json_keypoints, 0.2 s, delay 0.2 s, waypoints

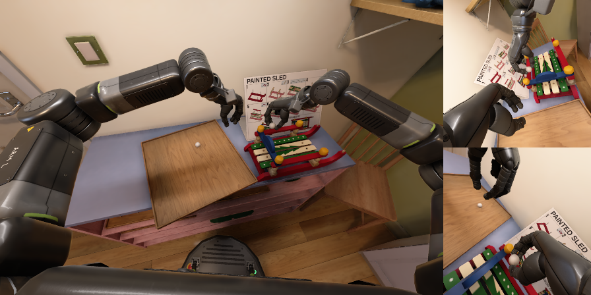R 536 -177 186, 0 0 -100, 76 65 0, 18, tips 15 30 124, 24 65 125, 7 63 125, -10 43 56, -22 42 51. L 490 -6 234, -1 0 -100, -68 73 1, 16, tips 15 -31 125, 24 -62 126, 7 -62 125, -10 -40 66, -21 -39 60. Base. Head 3 49. Camera 90 3 581, 63 4 -78, 5 -100 0
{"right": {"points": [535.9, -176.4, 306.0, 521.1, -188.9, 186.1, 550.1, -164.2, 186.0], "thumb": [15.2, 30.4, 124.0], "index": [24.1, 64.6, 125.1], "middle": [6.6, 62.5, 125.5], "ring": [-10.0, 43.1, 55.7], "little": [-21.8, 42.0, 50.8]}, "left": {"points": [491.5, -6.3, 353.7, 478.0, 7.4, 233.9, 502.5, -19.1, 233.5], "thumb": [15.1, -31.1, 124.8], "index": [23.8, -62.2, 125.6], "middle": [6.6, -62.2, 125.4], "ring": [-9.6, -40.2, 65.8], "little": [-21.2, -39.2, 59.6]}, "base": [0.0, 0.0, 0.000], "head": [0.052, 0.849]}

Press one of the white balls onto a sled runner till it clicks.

{"right": {"points": [522.4, -298.3, 305.2, 512.6, -306.1, 185.3, 530.8, -291.0, 185.1], "thumb": [16.2, 41.3, 121.0], "index": [22.6, 60.8, 123.9], "middle": [6.3, 56.6, 123.4], "ring": [-10.1, 43.4, 55.6], "little": [-21.1, 41.2, 51.4]}, "left": {"points": [494.8, -125.7, 323.5, 482.8, -111.7, 203.5, 506.4, -139.1, 203.4], "thumb": [15.6, -30.7, 124.9], "index": [23.8, -62.7, 125.6], "middle": [6.6, -62.1, 125.5], "ring": [-10.0, -40.4, 65.2], "little": [-20.9, -39.0, 59.1]}, "base": [0.2, -0.8, -0.001]}
